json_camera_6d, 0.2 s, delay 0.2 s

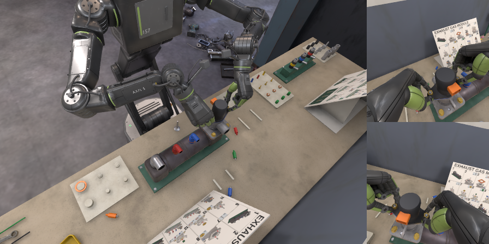R 92 -13 732, 30 29 91, 51 75 -41, 2, tips 16 35 124, 16 60 125, 6 44 69, -10 40 61, -21 40 55. L 174 -62 769, -43 64 64, -50 -75 42, 1, tips 14 -36 124, 16 -61 125, 7 -44 65, -10 -42 58, -22 -41 53. Base. Camera 821, 6 -53 -85
{"right": {"position": [0.092, -0.013, 0.732], "rotation": [0.802, -0.592, -0.079, 0.514, 0.752, -0.412], "gripper": 0.002, "thumb": [0.016, 0.035, 0.124], "index": [0.016, 0.060, 0.125], "middle": [0.006, 0.044, 0.069], "ring": [-0.010, 0.040, 0.061], "little": [-0.021, 0.040, 0.055]}, "left": {"position": [0.174, -0.062, 0.769], "rotation": [-0.751, 0.141, -0.644, -0.504, -0.753, 0.423], "gripper": 0.001, "thumb": [0.014, -0.036, 0.124], "index": [0.016, -0.061, 0.125], "middle": [0.007, -0.044, 0.065], "ring": [-0.010, -0.042, 0.058], "little": [-0.022, -0.041, 0.053]}, "base": [0.000, 0.000, 0.000]}

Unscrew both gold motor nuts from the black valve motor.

{"right": {"position": [0.093, -0.012, 0.731], "rotation": [0.410, -0.909, 0.068, 0.902, 0.394, -0.173], "gripper": 0.000, "thumb": [0.016, 0.038, 0.123], "index": [0.016, 0.057, 0.124], "middle": [0.006, 0.044, 0.068], "ring": [-0.010, 0.041, 0.060], "little": [-0.021, 0.040, 0.055]}, "left": {"position": [0.171, -0.063, 0.768], "rotation": [-0.360, 0.449, -0.818, -0.902, -0.390, 0.183], "gripper": 0.000, "thumb": [0.015, -0.038, 0.123], "index": [0.016, -0.057, 0.124], "middle": [0.007, -0.045, 0.065], "ring": [-0.010, -0.042, 0.058], "little": [-0.021, -0.041, 0.053]}, "base": [0.000, 0.000, 0.000]}
